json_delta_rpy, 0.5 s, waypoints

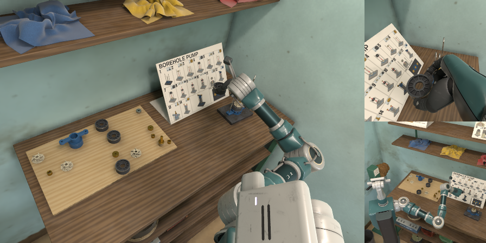R 132 -723 254, 50 -39 -77, -62 -78 -1, 35, tips 15 11 124, 15 77 125, 6 45 63, -10 42 56, -22 42 51. Base. Camera 226 129 886, 4 -69 -72, -98 -18 12

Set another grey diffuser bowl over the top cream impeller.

{"arm": {"position": {"x": -120.6, "y": -122.4, "z": 18.5}, "rotation": {"roll": -0.2, "pitch": -0.2, "yaw": -6.3}, "grip": 0.21, "thumb": {"thumb_x": 0.4, "thumb_y": 12.7, "thumb_z": -1.0}, "index": {"index_x": 1.2, "index_y": -10.3, "index_z": -1.6}, "middle": {"middle_x": 0.0, "middle_y": 0.0, "middle_z": -0.1}, "ring": {"ring_x": -0.1, "ring_y": 0.2, "ring_z": -0.1}, "little": {"little_x": 0.3, "little_y": 0.0, "little_z": -0.1}}}
